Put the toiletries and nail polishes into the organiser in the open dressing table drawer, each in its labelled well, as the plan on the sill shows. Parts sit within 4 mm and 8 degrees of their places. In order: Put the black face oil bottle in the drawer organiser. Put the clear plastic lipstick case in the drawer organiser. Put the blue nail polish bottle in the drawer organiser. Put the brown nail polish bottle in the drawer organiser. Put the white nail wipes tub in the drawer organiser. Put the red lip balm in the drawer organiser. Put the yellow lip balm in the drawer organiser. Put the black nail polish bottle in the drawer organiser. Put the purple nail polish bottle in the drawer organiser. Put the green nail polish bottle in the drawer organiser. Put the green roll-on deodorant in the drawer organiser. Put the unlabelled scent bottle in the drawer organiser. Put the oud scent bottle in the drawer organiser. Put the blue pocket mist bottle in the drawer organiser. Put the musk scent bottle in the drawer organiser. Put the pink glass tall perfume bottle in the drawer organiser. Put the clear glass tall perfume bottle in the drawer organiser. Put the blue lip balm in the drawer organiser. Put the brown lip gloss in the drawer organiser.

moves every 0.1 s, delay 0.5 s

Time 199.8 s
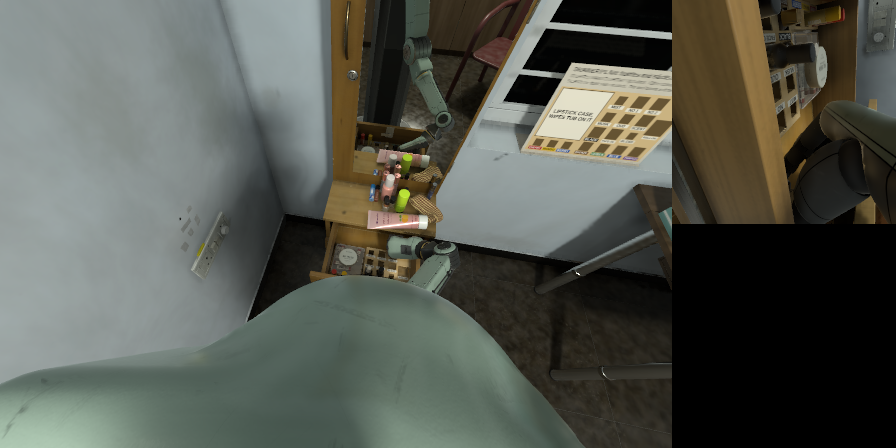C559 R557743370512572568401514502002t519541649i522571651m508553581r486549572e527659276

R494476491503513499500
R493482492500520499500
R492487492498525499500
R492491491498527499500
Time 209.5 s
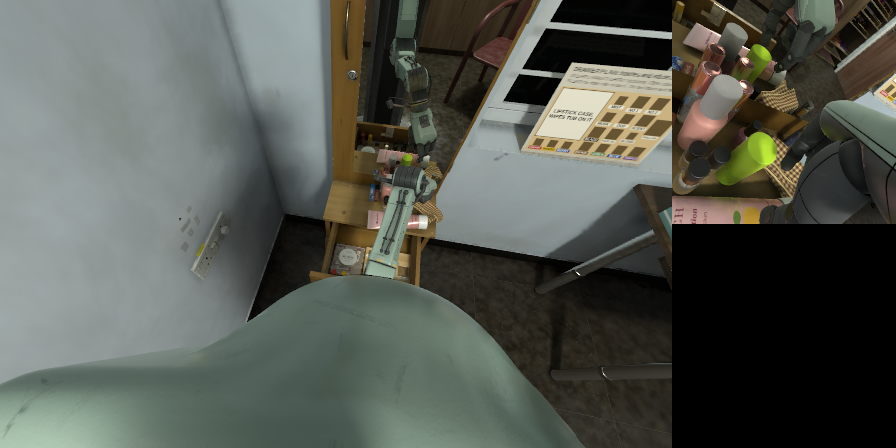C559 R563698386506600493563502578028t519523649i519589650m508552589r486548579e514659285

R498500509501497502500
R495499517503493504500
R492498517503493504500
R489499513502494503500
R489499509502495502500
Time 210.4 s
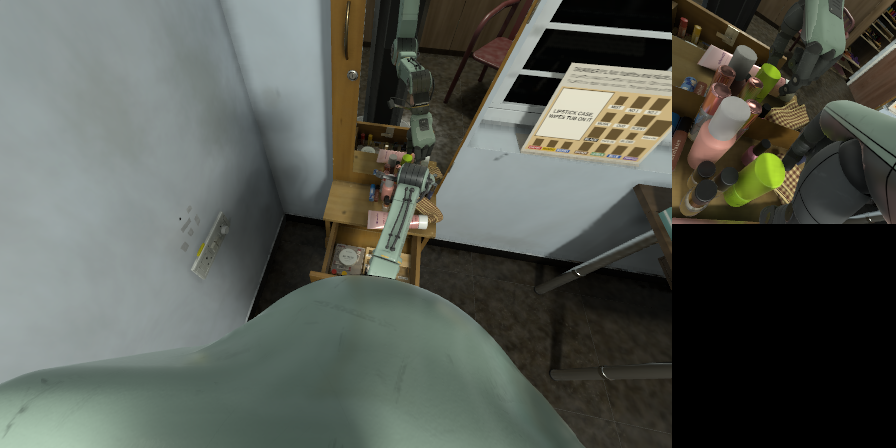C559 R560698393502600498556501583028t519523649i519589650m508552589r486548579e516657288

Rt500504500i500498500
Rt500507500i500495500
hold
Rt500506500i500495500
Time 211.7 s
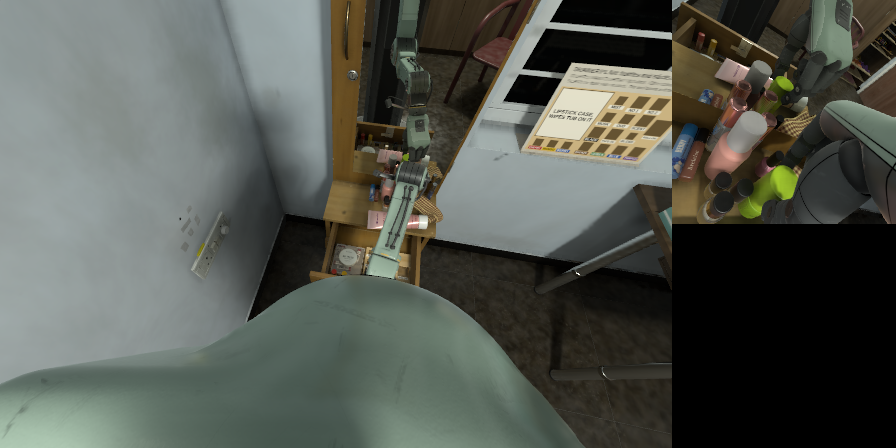C559 R557698396500600500552501585020t520529649i520584650m508552589r486548579e515657289

R500499500m500500496r500501497
R502494498501500499500
R504487496502500498500t501512497m500501497r500501497
R506477490504500498500
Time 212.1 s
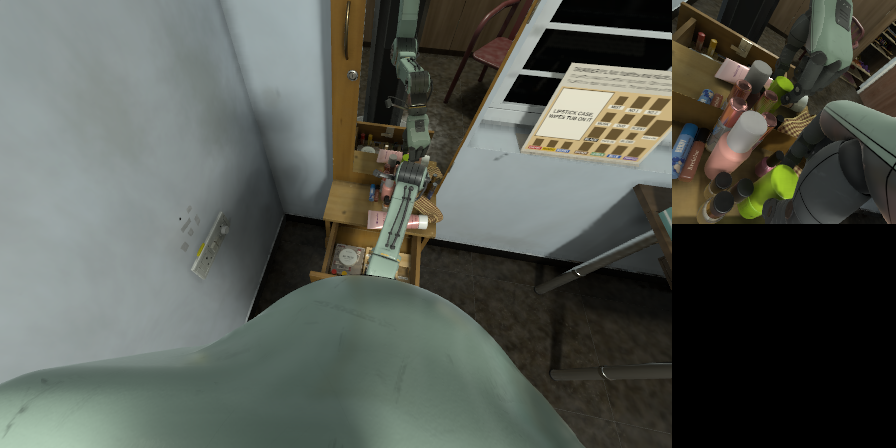C559 R557698396500600500552500585018t520531648i520584650m508552583r486548574e515657289

R507469484505500497500
R506468472m500501499r500502499
R504473461499501499500
R501486454496501500500
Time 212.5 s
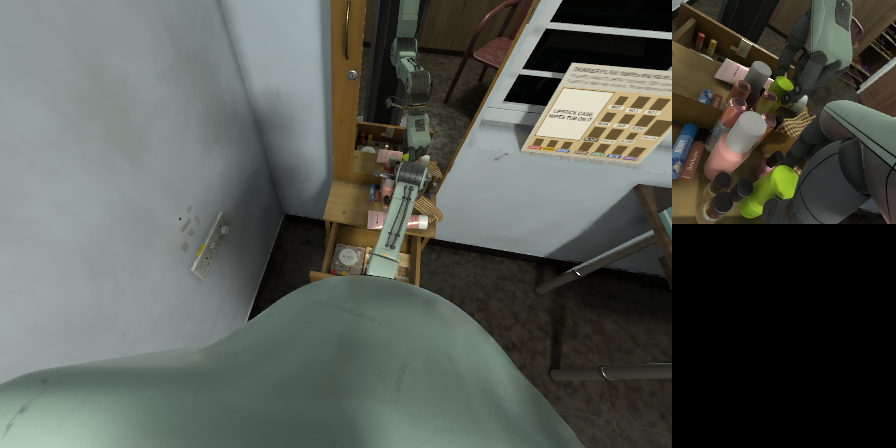C559 R557697395500600500552500585019t519530649i520584650m508552578r486549570e515657288

R498500451494500501500
R498518453495500502500
R498532459496500502500
R499542465
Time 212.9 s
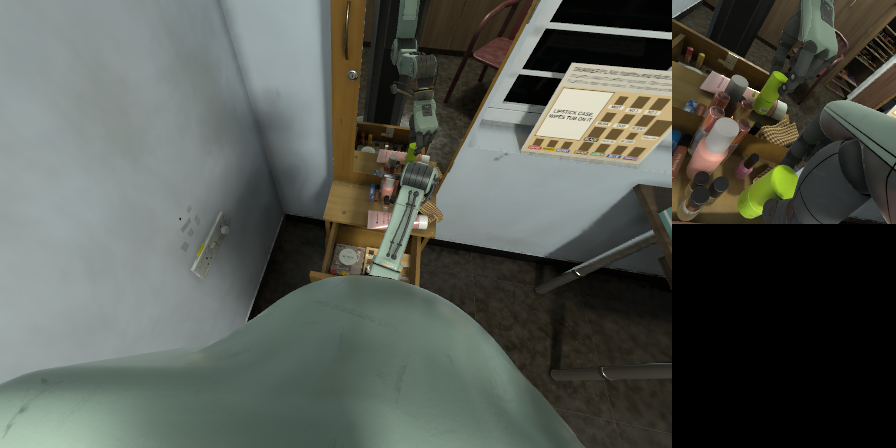C559 R560685388504600506552493585019t519531648i520584650m508554576r486551568e515660282

R499545471499500502500
R499547473500499502500
R500547474
R500545475500500501500
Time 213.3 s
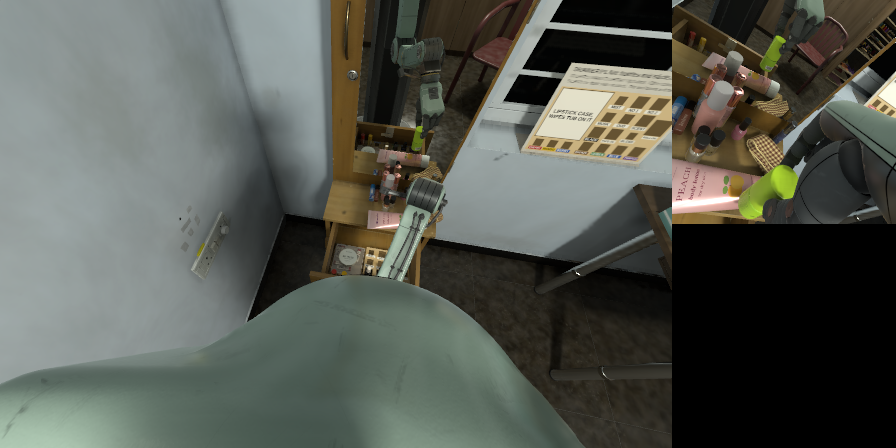C559 R560684367503600501553497585019t519531648i520584650m508554576r486552568e511664269

R501541477
R502533482
R502522487
R501511494
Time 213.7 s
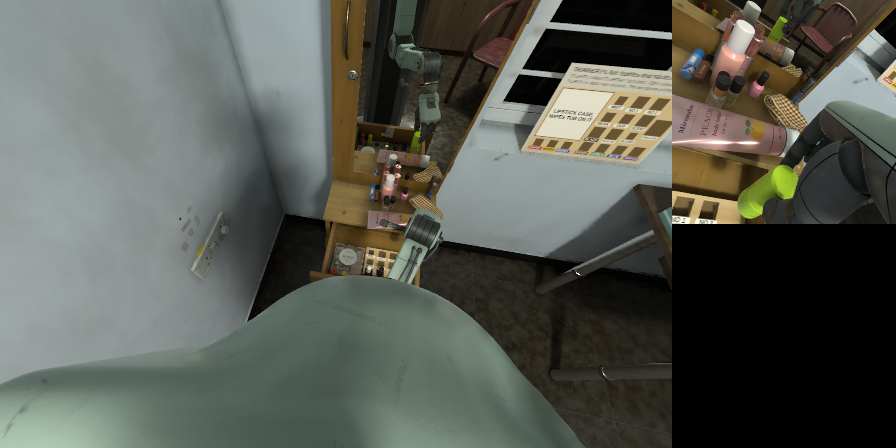C559 R559703354501600499552500585019t519531648i520584650m508554576r486552568e505668254

R500504498
hold
hold
hold
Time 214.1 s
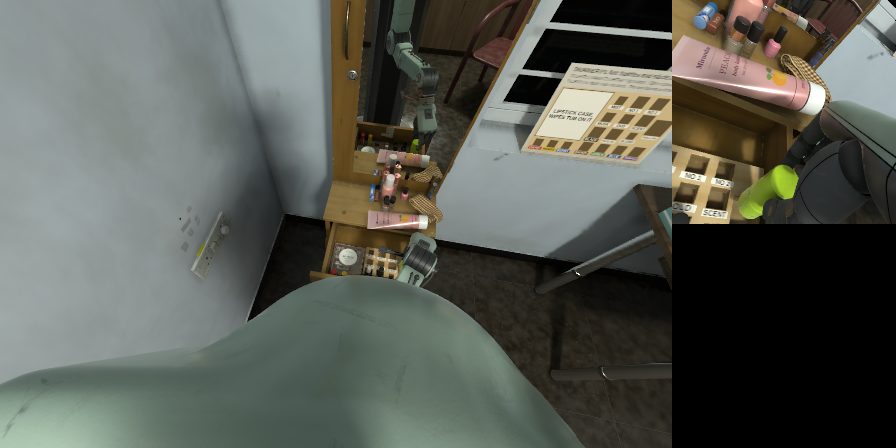C559 R560721344499600499552501585019t519531648i520584650m508554576r486552568e500668246

hold
hold
hold
R501501499501500500500
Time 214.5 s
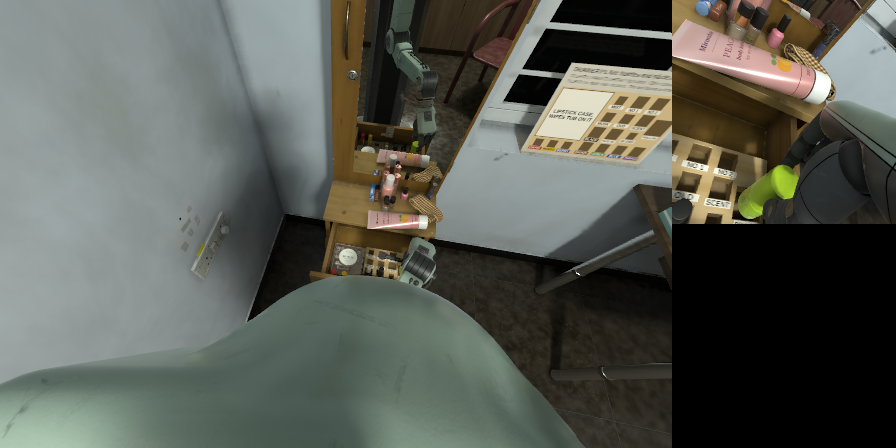C559 R560724342500600499552501585019t519531648i520584650m508554576r486552568e499668244

R501504499
R500505499501500501500t502512498
R500504500
R500504500
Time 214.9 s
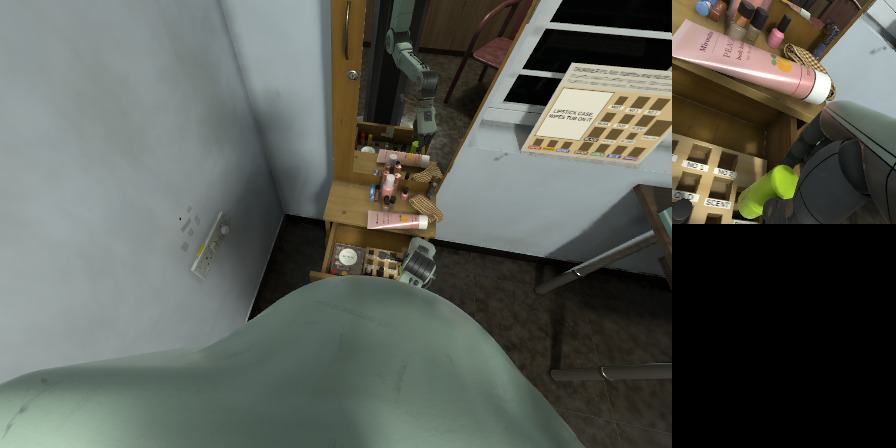C559 R560724342500600499552501585019t519531648i520584650m508554576r486552568e499668244

R500503500
R500502500
hold
hold
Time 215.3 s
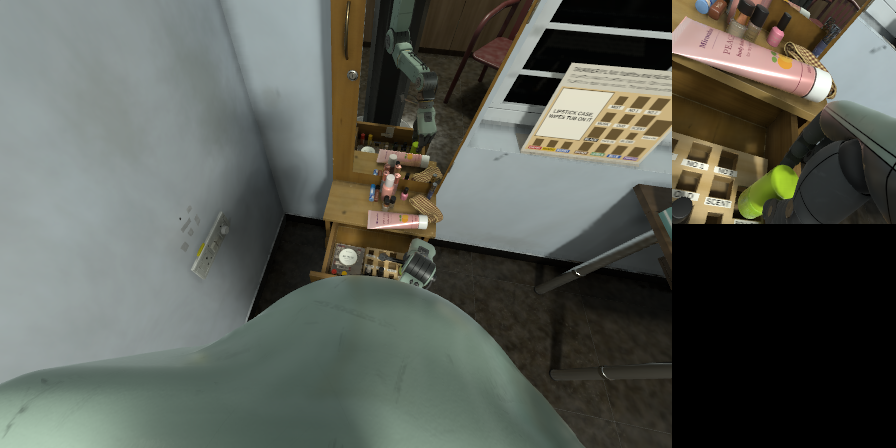C559 R560726342499600500552500585019t519531648i520584650m508554576r486552568e498668244

hold
R500502500
R500506500
R500507500
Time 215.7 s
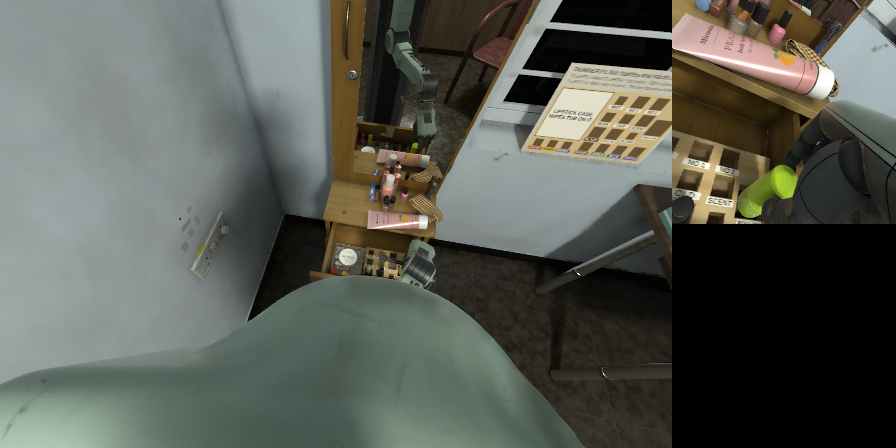C559 R560727342499600501552500585019t520530649i520584650m508554576r486552568e498668244

R500506500
R500504500
R500502500
hold
hold
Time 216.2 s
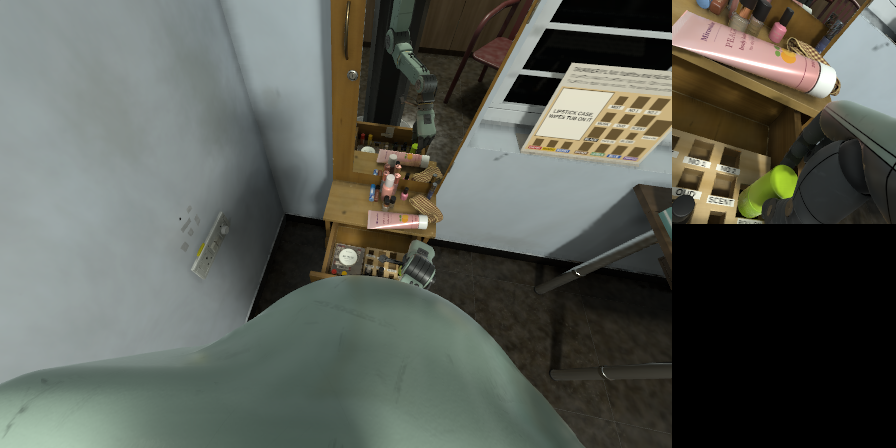C559 R560728342499600500552500585019t520530649i520584650m508554576r486552568e499668244

R500501500
R500502500t501509498i501491498
R500502500t500503499i500497499
Rt500499500i500501500
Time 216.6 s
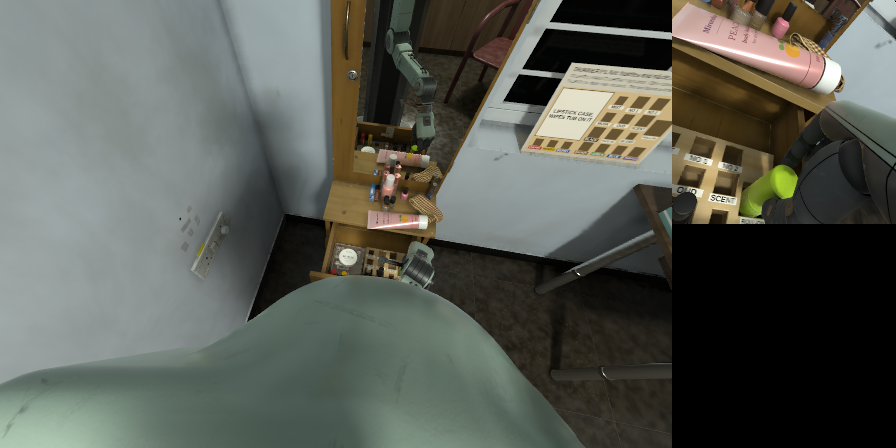C559 R560731342499600501552500585019t520530649i520584650m508554576r486552568e499668244

hold
Rt500499500i500501500
hold
Rt500497500i500503500
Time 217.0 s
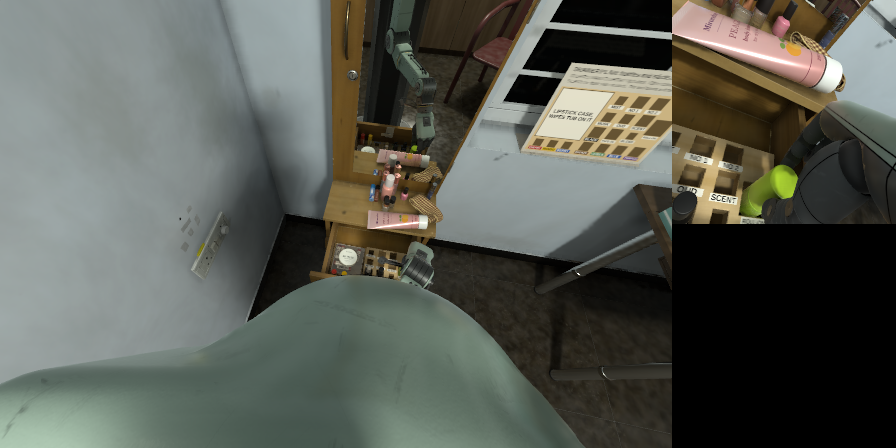C559 R560731342499600501552500585020t520530649i520584650m508554576r486552568e499668244

Rt500494500i500505500m500499504r500499503
Ri500504500m500498508r500499506
Ri500501500m500498509r500499506
Rm500500508r500499506
Rm500500506r500498505
Rr500498505
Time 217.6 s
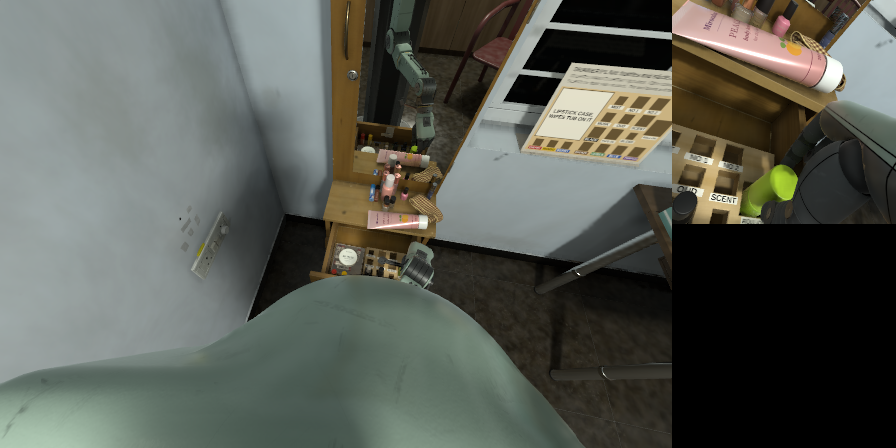C559 R560731342499600501552500585025t520527649i520588650m508554576r486552568e499668244

hold
hold
R493496503500497499500
R486491508499493498500
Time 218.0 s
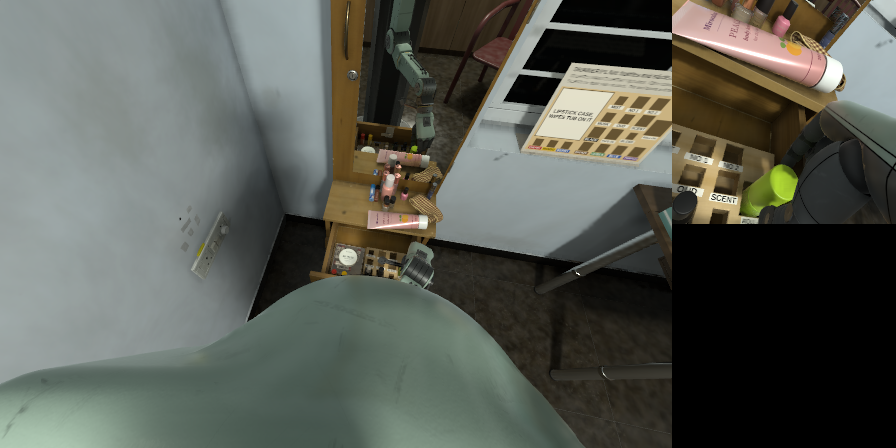C559 R560731342499600501552500585029t520523649i520590650m508552587r486550575e499668244

R479483513499486496500
R475474518499480495500
R477470519500475494500
R482468519501472494500t500502500i500499500
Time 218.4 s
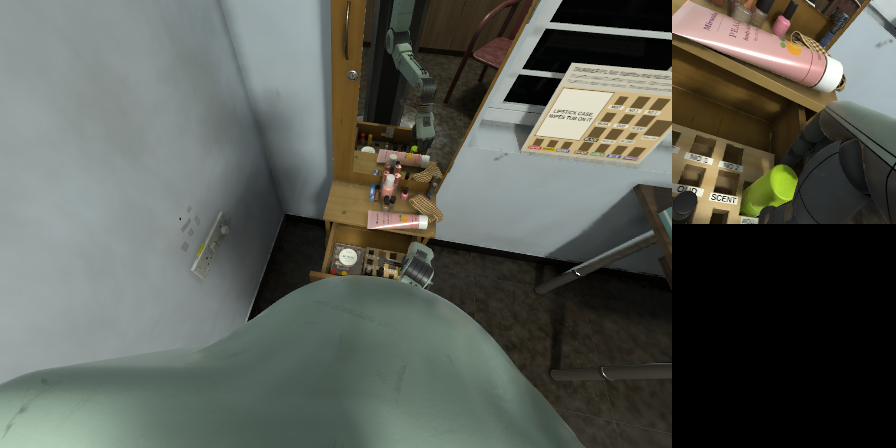C559 R560731342499600501552500586029t520522649i520590650m508552589r486548579e499668244

R485469519501471494500t500505500i500496500
R487469519502471494500
R487471520502471494500t500505500i500496500
R488474523502471494500t499504500i500496500
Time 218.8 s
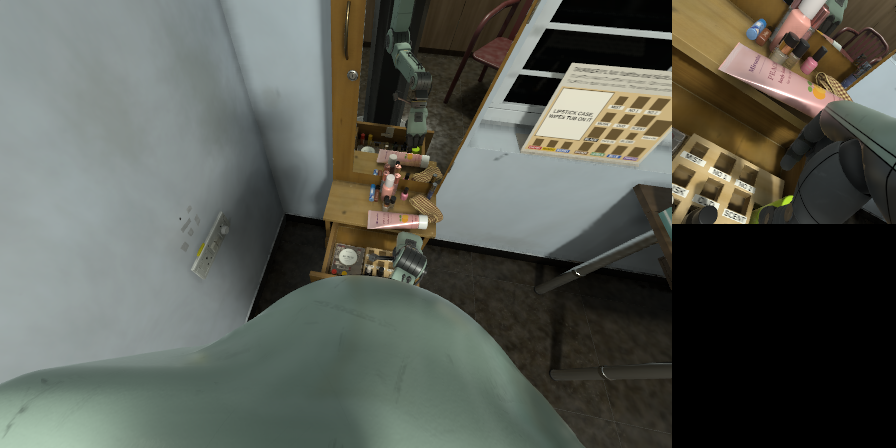C559 R551722349506600500530498596029t520522649i520590650m508552589r486548579e499668244

R489481529502472494500t499504500i500496500
R490488535502472494500i500496500
R491494539502472494500t500503500i500498500
R493498539502473494500t501507499i501494499m500500498r500500498
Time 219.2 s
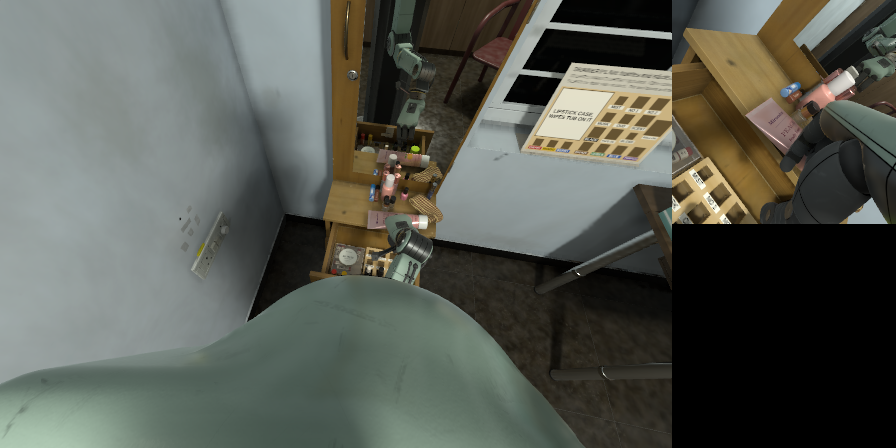C559 R545709357516599507486495599023t520527649i520586650m508552589r486548579e502668249

R496500533502478495500t500501500i500501500m500500501r500500501
R498500524503485497500t500499500i500500501r500500501
R499500512502492499500
R500500503t500498500i500499500
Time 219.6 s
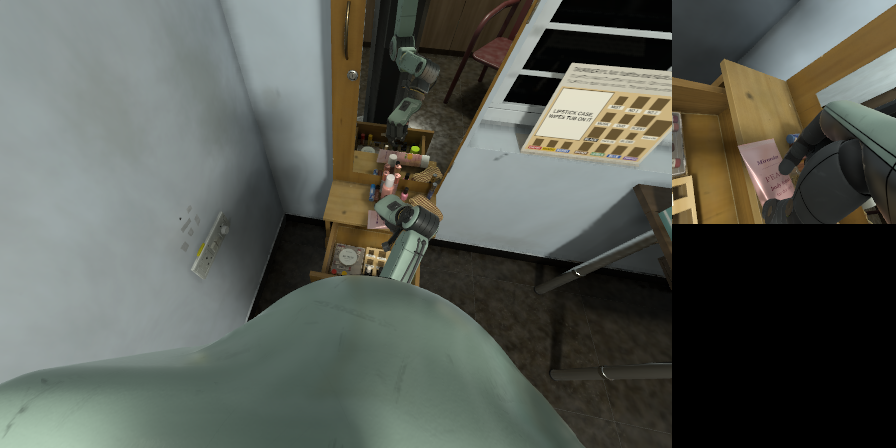C559 R540702371521596517446497584017t519531649i520582650m508552589r486548579e508666262

hold
hold
hold
R502502508501496499500
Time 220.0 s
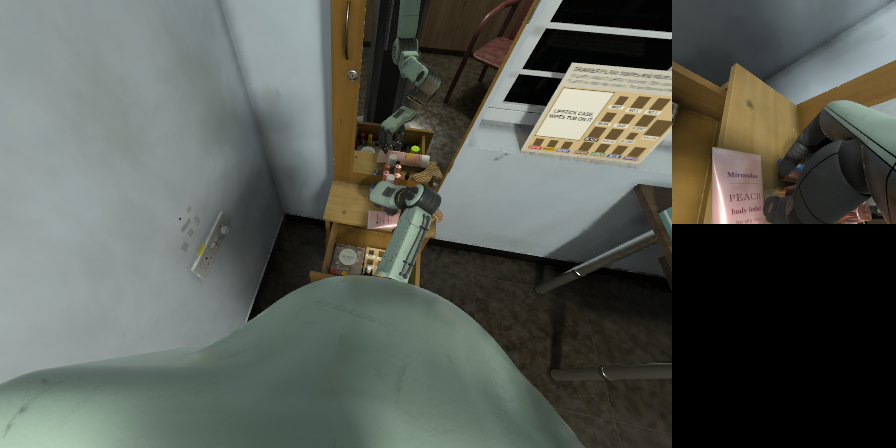C559 R538702384521594526424499565015t519533649i520582650m508552590r486548580e515662276

R504504515502492498500
R506505517502491498500
R507505514501493498500
R507504510501495499500
R505503507501497499500
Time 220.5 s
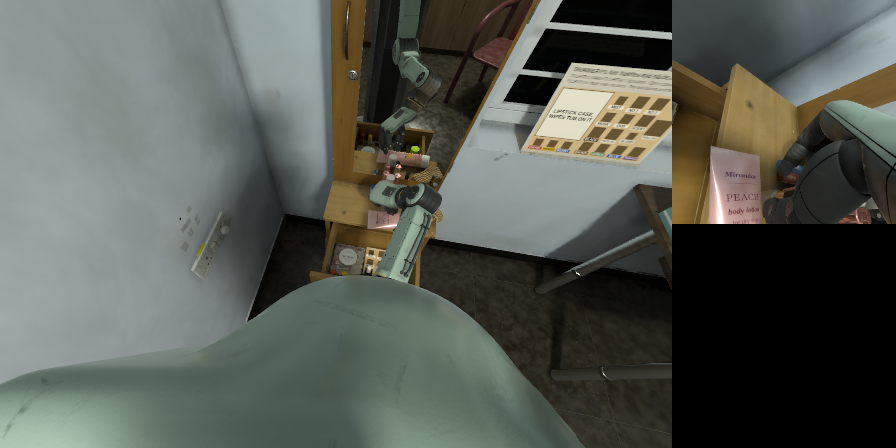C559 R538702384521594527423499564016t519532649i521580650m508552590r486548580e515661277

hold
R500500501
Rt500502500i500499500
Rt500505500i500495500
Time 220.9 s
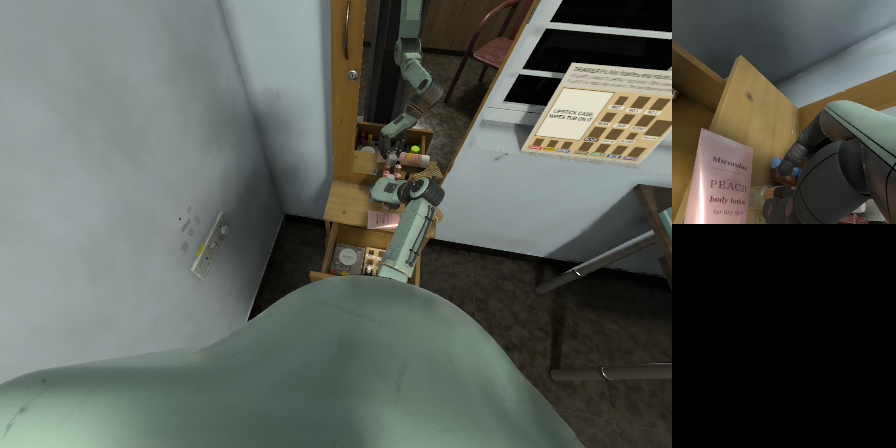C559 R540704391520593531416500554016t519531649i521580650m508552590r486548580e519658284

Rt500505500
Rt500505500i500495500
Rt500504500i501495500
Rt500499500i500498500
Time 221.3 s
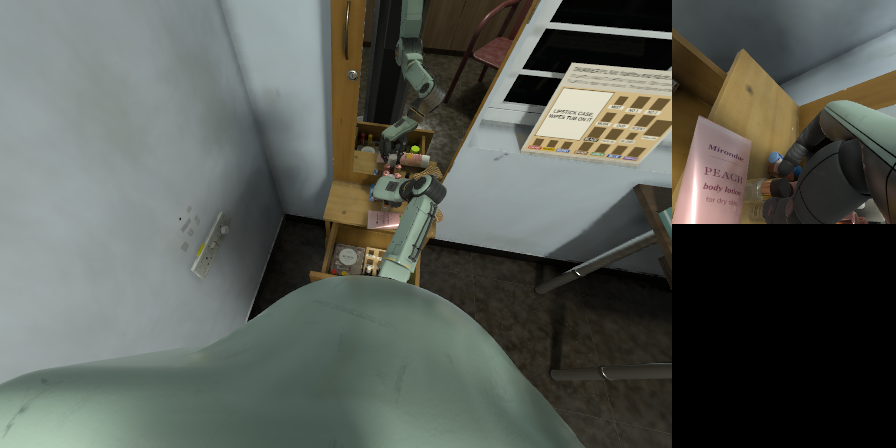C559 R542705393520592533415500552016t519532649i521580650m508552590r486548580e520657286

Rt501504499i501496499m500500499r500500499
Rt501509497i501492497m500500496r500500496
Rt501514496i502489496
Rm500500496r500500496
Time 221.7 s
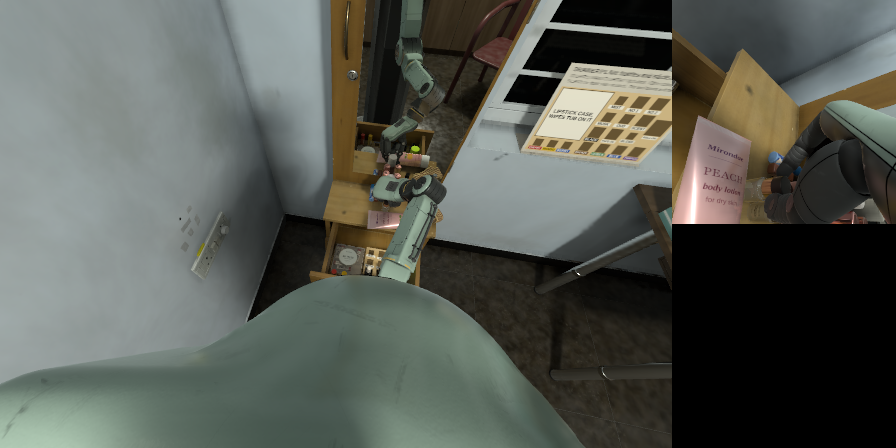C559 R542704393520592533415500552008t519536649i521576650m508552590r486548580e520657286

Ri502488497m500500496r500500497
Rm500500496r500500497
Rm500500496r500501497
R500499500m500500496r500501497
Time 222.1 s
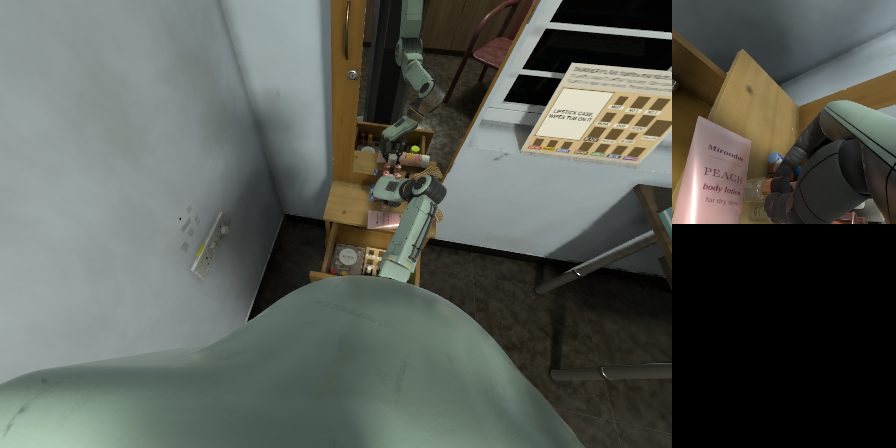C559 R542705393520592533415500552007t520537648i521574650m508552587r486548577e520657286

R500493499501501500500
R500486498502503500500m500500496r500501497
R499479496503505499500
R498473493503507499500
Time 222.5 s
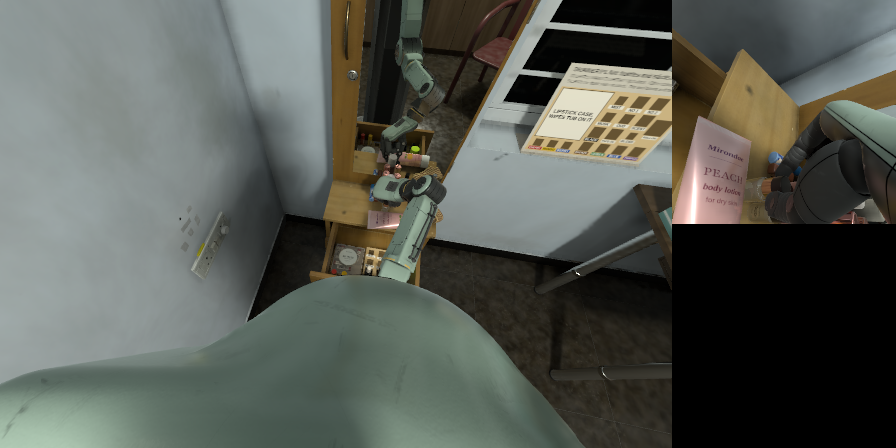C559 R542705393520592533415500552006t520538648i521574650m508552583r486549573e520657286

R498472484502512499500m500502498r500501498
R499474475501517499500
R501484464499522499500
R502497455497526500500
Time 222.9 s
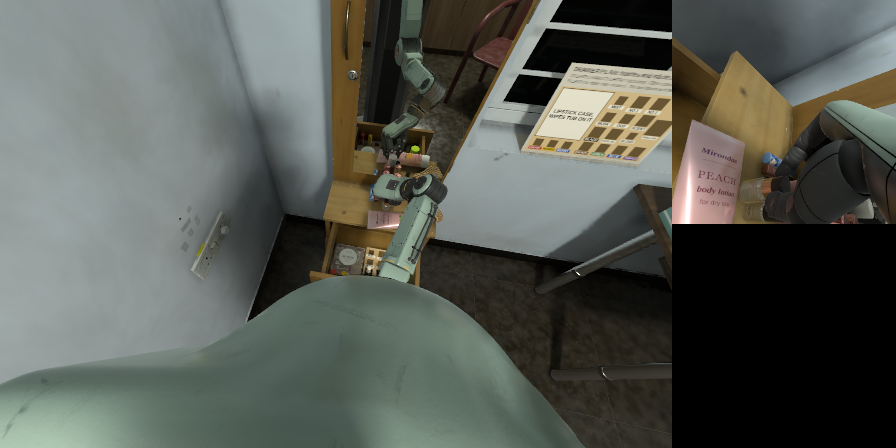C559 R542700392521592534416499555006t520538648i521574650m509552578r486550570e519658285

R504513453496528501500
R506526457496528501500
R507537466498527501500
R507545474499525500500
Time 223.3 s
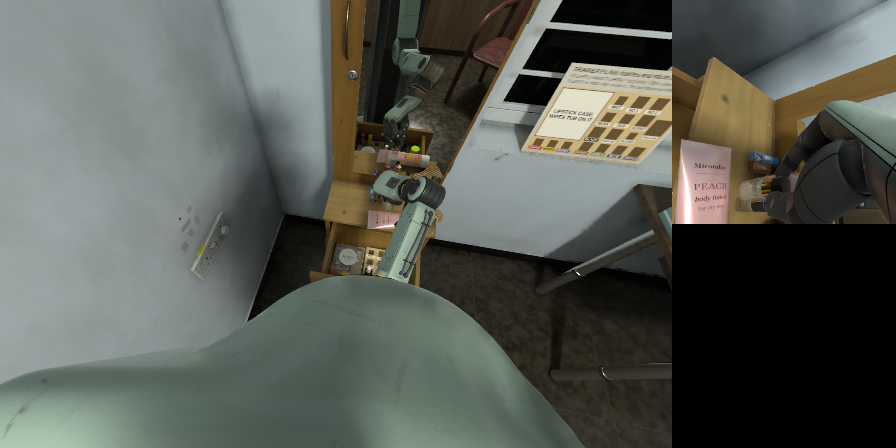C559 R542688384530590531429499571007t520538648i521574650m509554575r486551567e515662276

R508550478500524500500
R508552479501524500500
R507550481501522499500
R507546483501520499500
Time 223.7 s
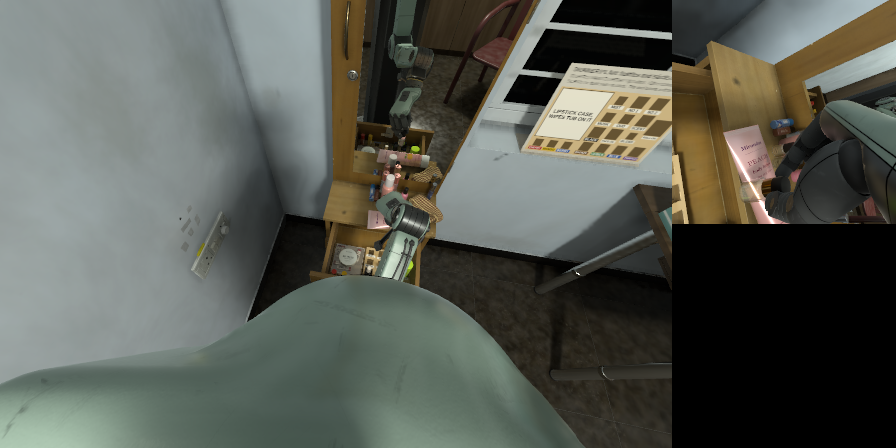C559 R544696364537592512464502593007t520538648i521574650m509554575r486551567e505667258

R505537486501516499500
R504526491501512499500
R502515495500507500500
R501505498500502500500
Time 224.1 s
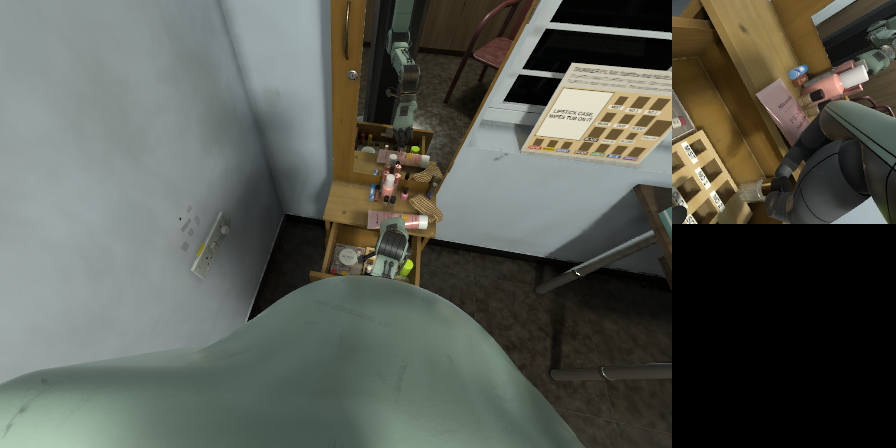C559 R548717354538593499500501600007t520538648i521574650m509554575r486551567e499668245

R500501499
hold
hold
R501501500502500501500
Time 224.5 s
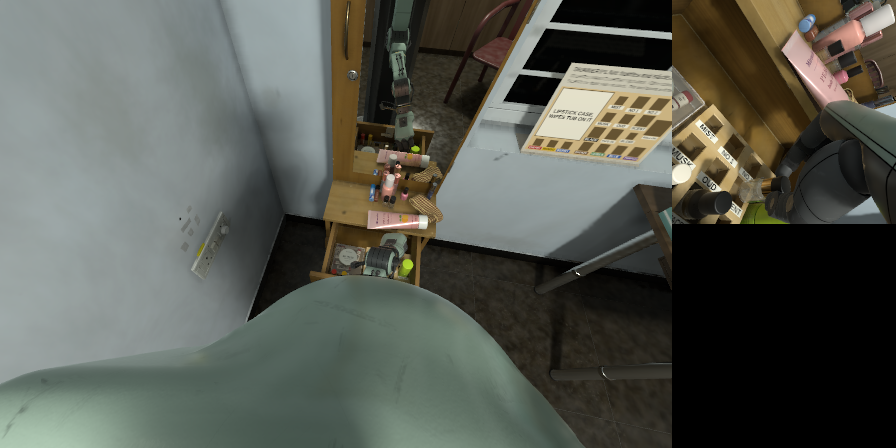C559 R550731348537592492522500598007t520538648i521574650m509554575r486551567e498668242

R501501500504500502500
R501502499504500502500
R500502500
R500503500
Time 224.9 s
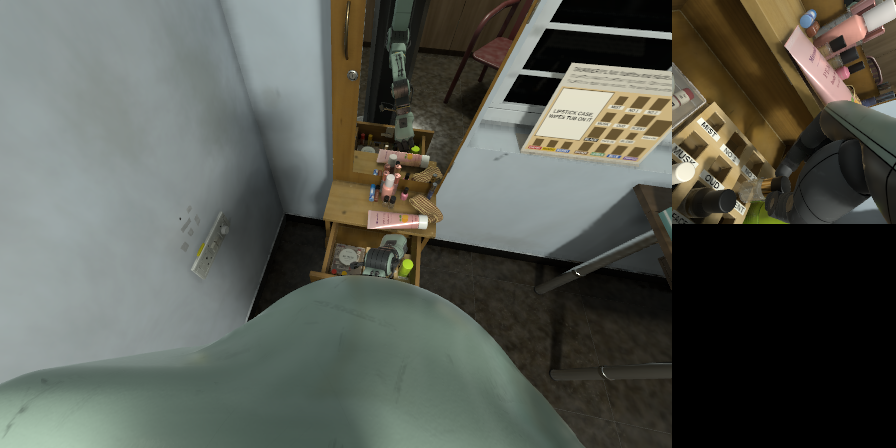C559 R550732348537592491523500597007t520538648i521574650m509554575r486551567e498668242

R500504500
R500504500t502511497r500501500
R500503500
R500502500
